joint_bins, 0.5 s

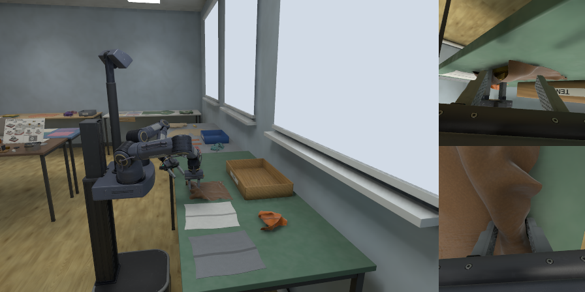R joints 24 67 49 109 -84 65 -16, 420 -91 19, 0 0 -100, -100 -2 0, 43. L joints 59 70 38 147 -8 -39 -95, 329 76 57, 53 -61 -58, 75 66 -1, 70. Torso joints 595. Base. Camera 312 -1622 688, 17 95 -25, 99 -17 0

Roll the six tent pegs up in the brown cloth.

127 117 136 131 141 133 125 135 128 128 128 128 128 128 128 163 128 128 128 128
